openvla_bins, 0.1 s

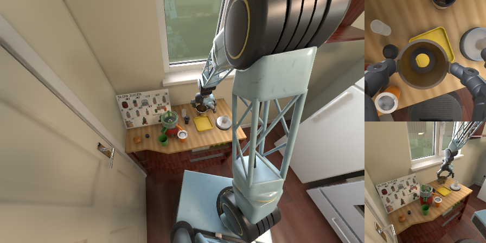R 150 -112 908, 7 32 95, 99 12 -12, 85, tips 0 -58 176, 30 95 176, 0 50 178, -30 94 176. Camera 920, 0 -59 -80

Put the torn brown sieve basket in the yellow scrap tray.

135 136 143 129 131 134 117 128 128 128 128 128 128 128 128 128 128 128 128
